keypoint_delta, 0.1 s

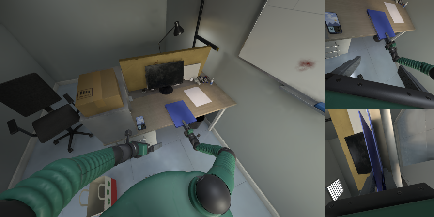R 201 917 588, -36 -1 93, -1 100 1, 23. L -68 628 254, 48 73 48, 88 -38 -29, 110. Base. Head -20 50. Camera 1679, 0 77 64, 100 0 0

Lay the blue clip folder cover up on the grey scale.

R500500500499523500500477500 L500500500500500500500500500 B500500500 E500500
